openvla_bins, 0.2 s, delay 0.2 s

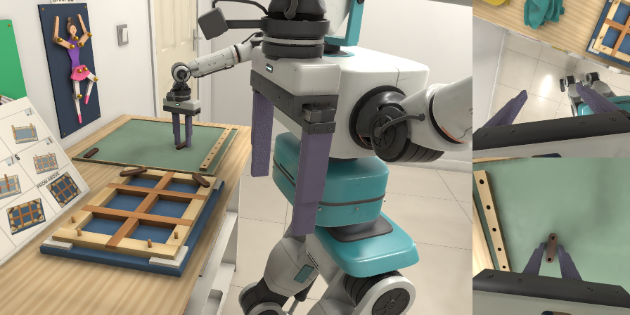R -197 -55 1359, -3 91 41, -90 -20 38, 36. L 53 42 454, -4 91 41, -28 -41 87, 128. Base. Camera 537, 3 -91 -41

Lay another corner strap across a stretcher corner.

128 128 128 128 128 128 0 128 128 128 128 128 128 255 128 128 128
